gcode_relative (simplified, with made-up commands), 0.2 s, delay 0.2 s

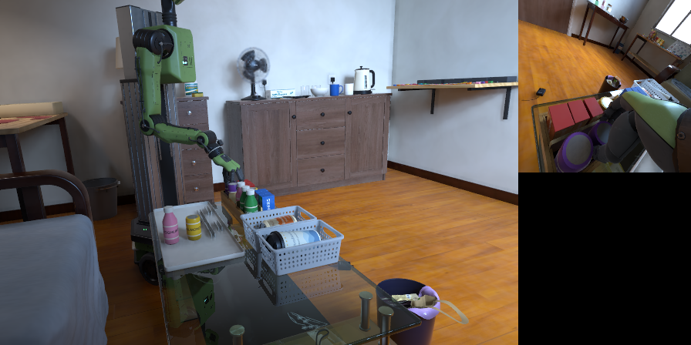R 424 -155 511, 0 9 -100, 99 -13 -1, 41, tips 16 18 124, 24 73 125, 6 74 125, -10 43 56. Base. Camera 1142 -1345 903, -44 87 -24, 90 44 -4

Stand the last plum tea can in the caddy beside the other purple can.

G91 G1 X-0.1 Y-0.2 Z10.7 A0.0 B0.0 C0.0 S49.3
M100 (thumb) -0.2 -3.3 0.2
M100 (index) 0.5 3.1 0.1
M100 (middle) 0.0 3.5 0.2
